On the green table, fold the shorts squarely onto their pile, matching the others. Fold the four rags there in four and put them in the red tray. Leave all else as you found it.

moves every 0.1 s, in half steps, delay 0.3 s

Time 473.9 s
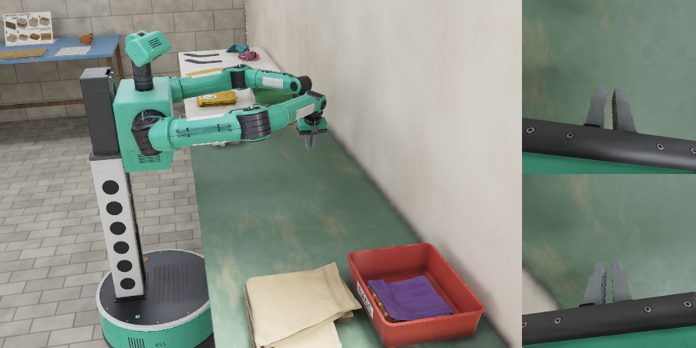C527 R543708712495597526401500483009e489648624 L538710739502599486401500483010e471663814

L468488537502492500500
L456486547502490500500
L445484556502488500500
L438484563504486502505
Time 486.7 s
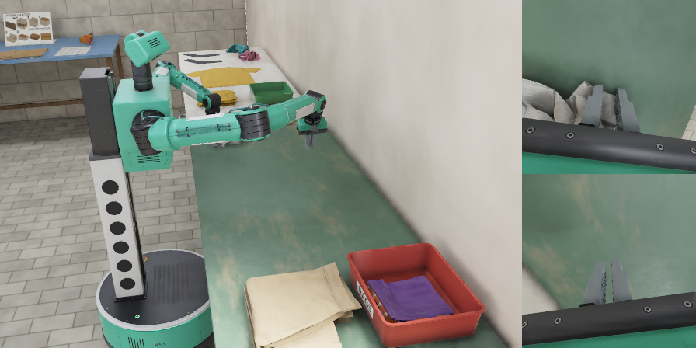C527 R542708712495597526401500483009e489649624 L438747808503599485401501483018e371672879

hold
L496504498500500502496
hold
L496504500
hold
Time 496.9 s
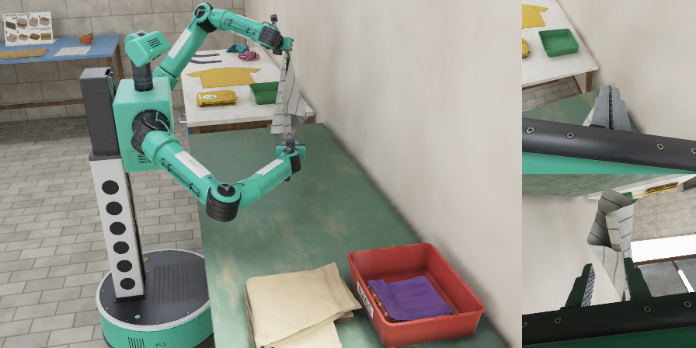C527 R524703715504507600400500504038e464699588 L524627785534541585593500462002e438594804

hold
hold
hold
hold
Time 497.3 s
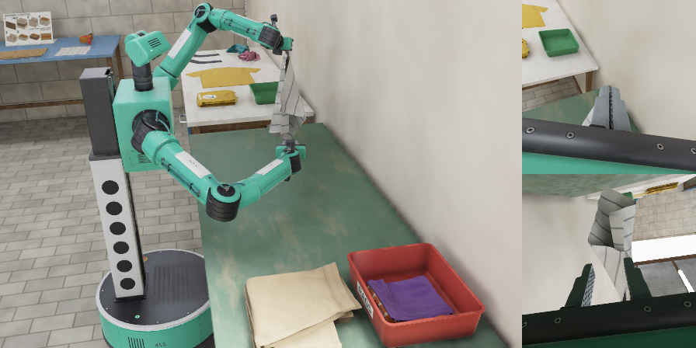C527 R524703715504507600400500504038e464699588 L524627785534541585593500462002e438594804

hold
hold
hold
hold
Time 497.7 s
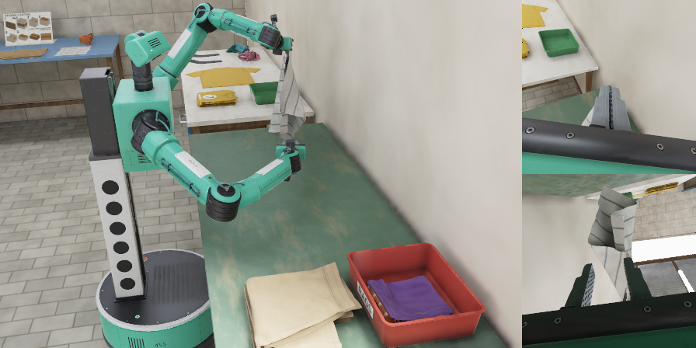C527 R524703715504507600400500504038e464699588 L524627785534541585593500462002e438594804

hold
hold
hold
hold
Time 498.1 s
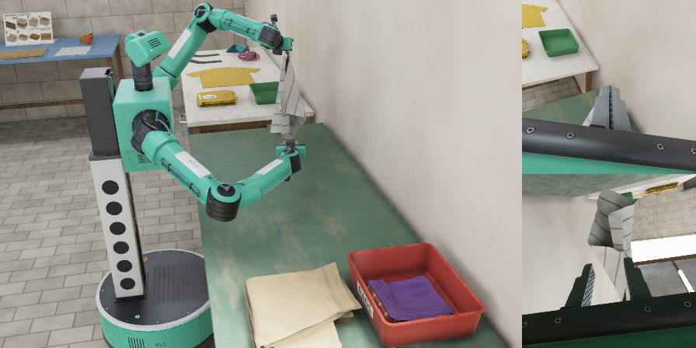C527 R524703715504507600400500504038e464699588 L524627785534541585593500462002e438594804

hold
hold
hold
hold
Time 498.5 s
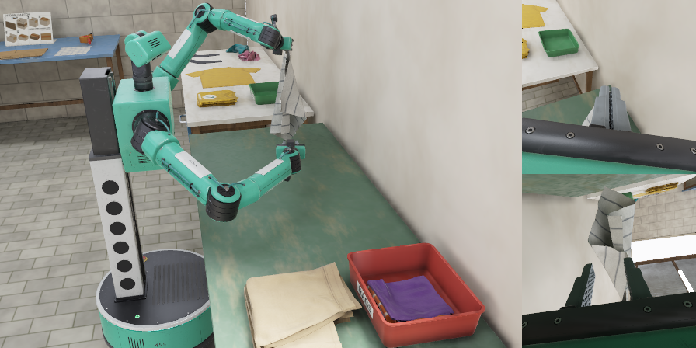C527 R524703715504507600400500504038e464699588 L524627785534541585593500462002e438594804

hold
hold
hold
hold
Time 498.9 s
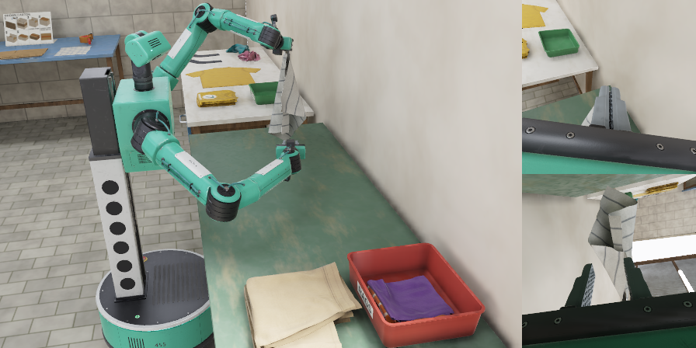C527 R524703715504507600400500504038e464699588 L524627785534541585593500462002e438594804

hold
hold
hold
hold
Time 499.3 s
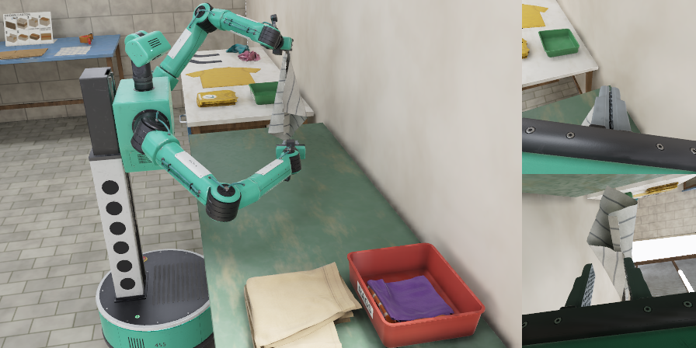C527 R524703715504507600400500504038e464699588 L524627785534541585593500462002e438594804

R495500507500502500500 L498498504500498500500
R492500513498504500500 L497498506498494500500
R488500521498506500500 L495498505496490500500
R487500527498508500500 L495498507494488497500e507504489
R482504534498510500500 L495500507492486497500e505496478
R481504538496512500500 L495498509492482497500e501492472
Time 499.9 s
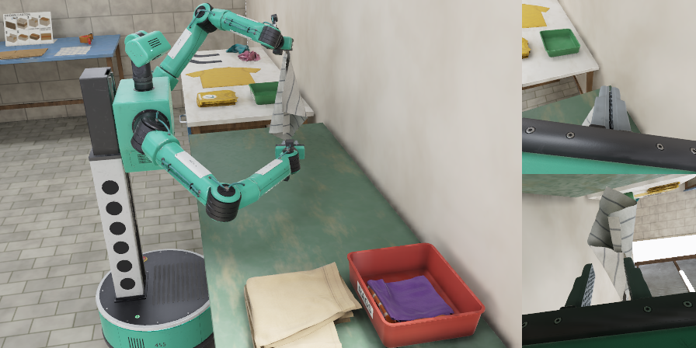C527 R523704717506508600400500506038e464699588 L524626786532541585594500465002e439595804

R479504540496512502500 L495498511490480499500e507498475
R479504542496512502500 L495498511490480499500
R481504542496512500500 L497498512490482497500
R481504542496512500497 L497498512492482497500
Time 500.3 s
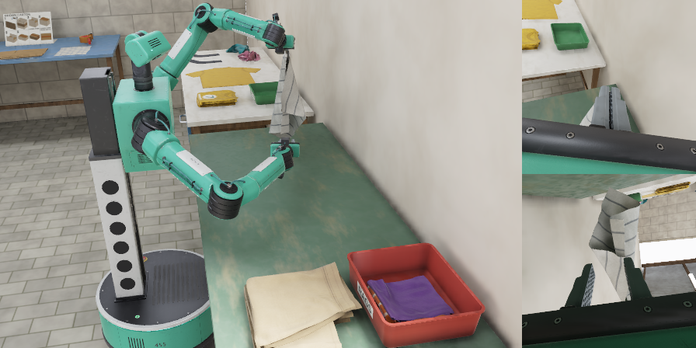C527 R520705724513510599401500514038e467696590 L524627787523545586597497476002e439593799

R479504540496512500500 L495498509492480497500
R479504538496514500500 L495498509492480499500
R479504538496514502500 L495498509492482499500e512508483
R479504538496512502500 L495500509490482497500e507500477
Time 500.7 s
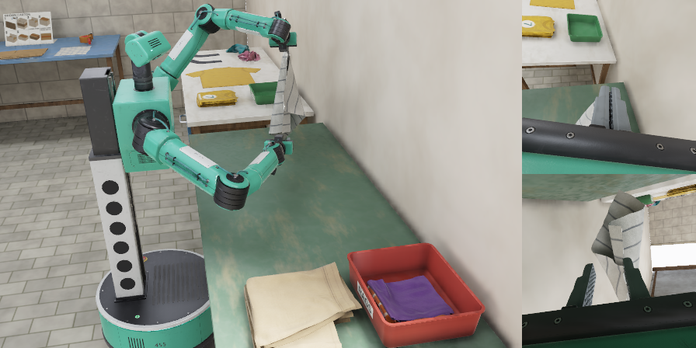C527 R516706733522512597403500522035e473688594 L524626789512551585599495489002e441595798

R481504540496514500500 L495498509490480497500e505498472
R481504540498514500500 L495498509490480497500e507500473
R481506540498514502500 L495498509492482497500e507502473
R479508538496514502497 L495498509492482497500e507504473
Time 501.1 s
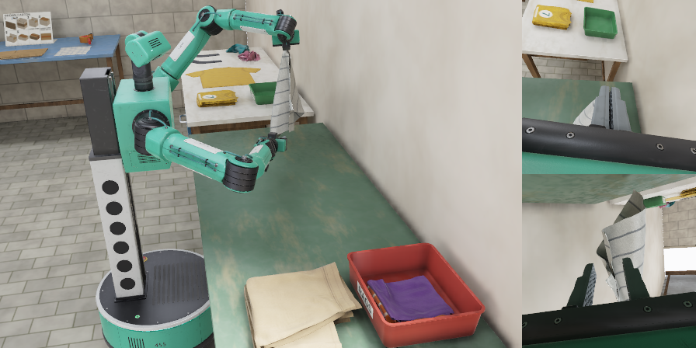C527 R512708742532515593406500533035e480677602 L523627791499557582600493506002e442595794

R481504540496514502500 L495498509492480499500e509504471
R481504538496514502500 L495498509490480499500e511504471
R482506534498512500500 L497498508492484497500e511506473
R485506528498512500500 L497498508494486497500e509508477
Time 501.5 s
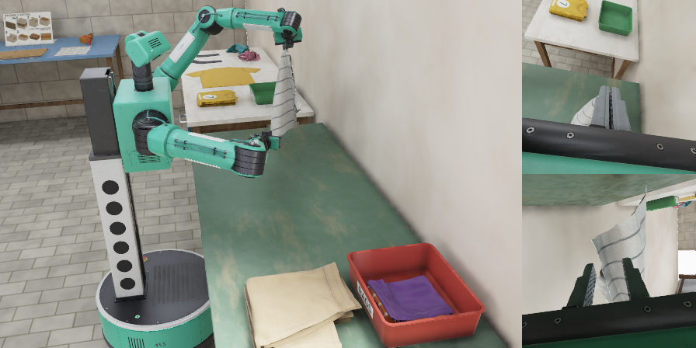C527 R509709749541517590409500541032e487671613 L523627792491561578598492518002e443595789

R487502523498508500500 L495498505496490500500e510508481
R492498517498506500500 L496498504496492500500
hold
hold
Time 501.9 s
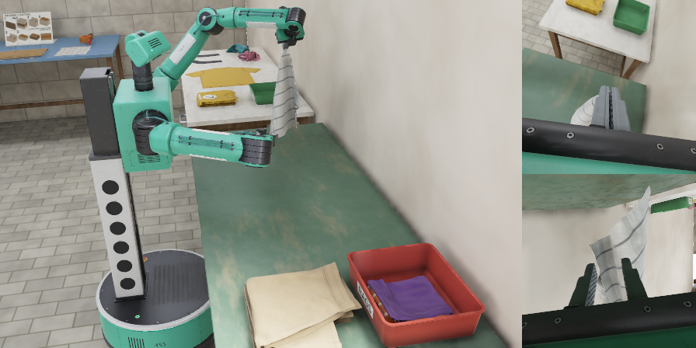C527 R506711756549519585413500550032e491669623 L523626794482566573595492530002e443595784

R498498500
hold
hold
hold
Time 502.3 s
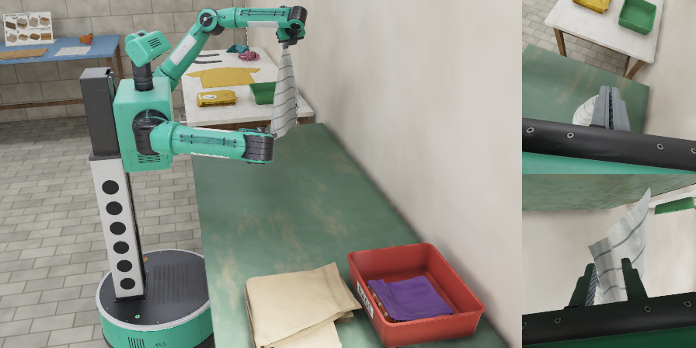C527 R506711757550519585414500551032e491669624 L523626794481566572594493532002e444595784

hold
hold
hold
hold
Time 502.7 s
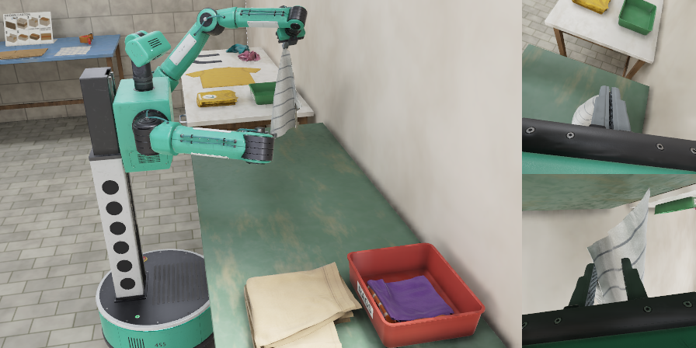C527 R505711757550519585414500551032e491669624 L523626794481566572594493532002e444595784

hold
hold
hold
hold
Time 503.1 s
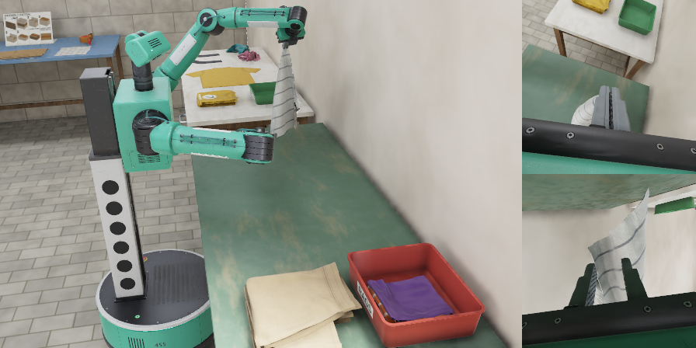C527 R505711757550519585414500551032e491669624 L523626794481566572594493532002e444595784

hold
hold
hold
hold
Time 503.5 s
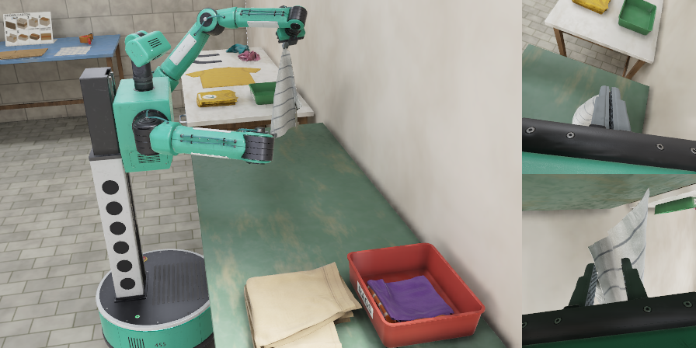C527 R505711757550519585414500551032e491669624 L523626794481566572594493532002e444595784

hold
hold
hold
hold
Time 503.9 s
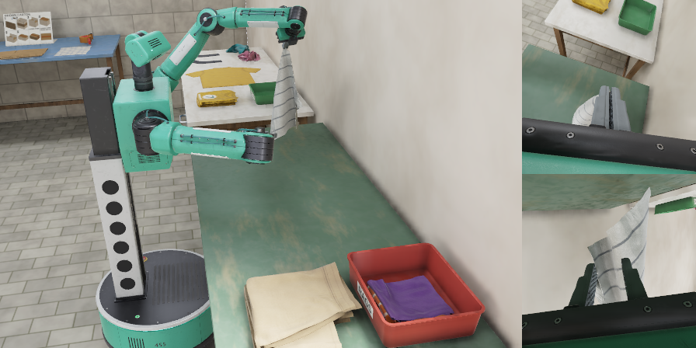C527 R505711757550519585414500551032e491669624 L523626794481566572594493532002e444595784

hold
hold
hold
hold
hold
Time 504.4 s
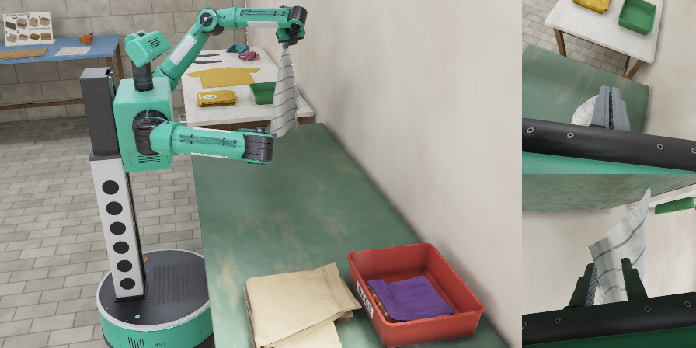C527 R505711757550519585414500551032e491669624 L523626794481566572594493532002e444595784

hold
hold
hold
hold
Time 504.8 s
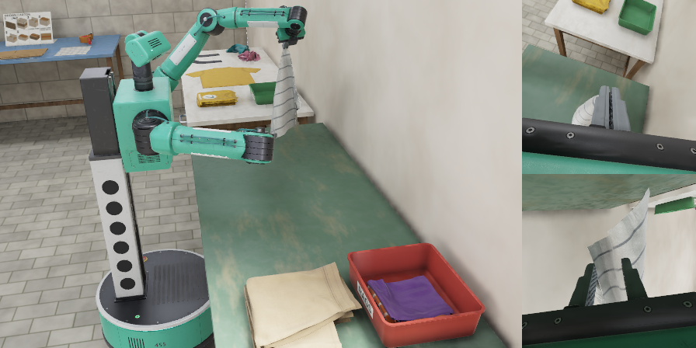C527 R505711757550519585414500551032e491669624 L523626794481566572594493532002e444595784

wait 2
R500498496500498500500 L496498502500502500500
R505498493500494500500 L496498502500506500500
R512496487500490500500 L496498500500510500500
R516496486500486500500 L496500500500514500500
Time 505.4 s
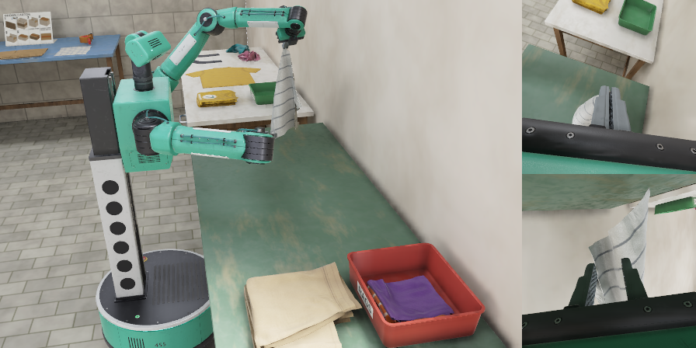C527 R506711757549519585414500550032e491669624 L523626794481566572595493531002e444595784

R522496482500482500500 L496498502500518500500
R524496481498478502503 L498498502498520500500
R524494481498478502500 L498498502498520500500
R526494483498478500500 L498500502500520500500e487494525
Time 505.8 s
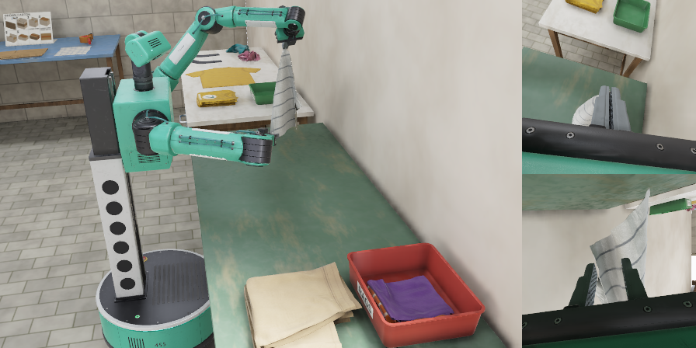C527 R509710754541519589409500542032e489670617 L523627794488566574597493522002e440593787

R526498487500478500500 L496498502500522500500
R525496491500478500500 L498500500500522500500
R523498497498480500500 L498498502498522500500
R522496501498480500500 L496498500498522500500
